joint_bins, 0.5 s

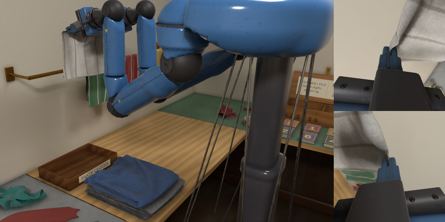R joints -26 51 127 -26 -107 -89, 611 -57 659, 94 0 -33, 33 0 94, 2. L joints -17 51 131 -17 -110 -91, 611 124 659, 94 0 -33, -33 0 -94, 3. Torso joints 751. Base. Camera -336 954 769, 50 -80 -33, -84 -54 2

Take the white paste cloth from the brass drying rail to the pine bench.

127 128 127 127 128 128 0 129 128 128 129 128 128 0 128 128 38 128
